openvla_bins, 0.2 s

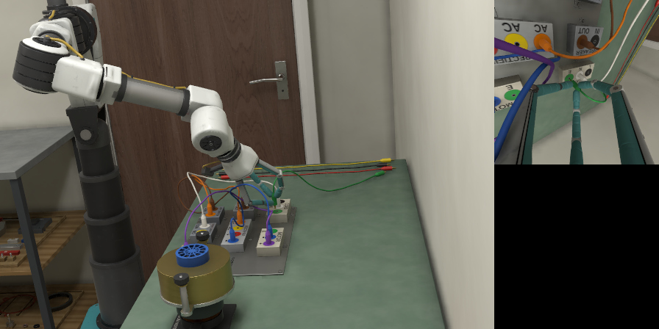R 62 76 1636, 49 51 71, 39 -85 35, 11, tips 0 -15 200, 10 4 199, -8 4 198. Base. Camera 664, -11 -94 -31

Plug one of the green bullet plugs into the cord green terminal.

129 131 130 133 128 126 0 128 128 128 128 128 128 128 128 128 128 128 128
